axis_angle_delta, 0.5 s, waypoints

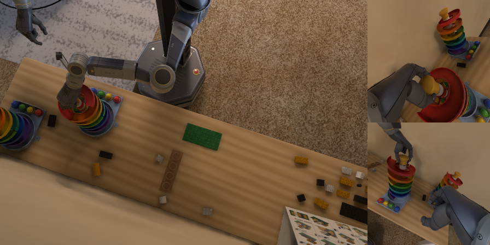R 430 -335 1091, 2 27 -96, 97 23 8, 23, tips 15 21 124, 15 73 125, 6 44 74, -10 40 66, -22 39 60. L 595 -71 1067, 0 0 -100, -97 26 0, 32, tips 15 -23 124, 24 -70 125, 6 -69 125, -10 -43 56, -22 -42 51. Base. Camera 674 507 2250, -19 -11 -98, -49 87 0

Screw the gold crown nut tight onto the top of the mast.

right position: 0.0 0.0 0.0; gripper: 2.2; thumb: 0.0 0.0 0.0; index: 0.0 0.0 0.0; middle: 0.0 0.0 0.0; ring: 0.0 0.0 0.0; little: 0.0 0.0 0.0
left position: 0.0 0.0 -0.2; rotation: 0.00 0.02 -1.00 28.7; gripper: 1.7; thumb: 0.2 -1.8 -0.4; index: -0.2 1.3 -0.3; middle: 0.0 1.0 -0.4; ring: 0.0 0.0 0.0; little: 0.0 0.0 0.0
base: 0.0 0.0 0.0
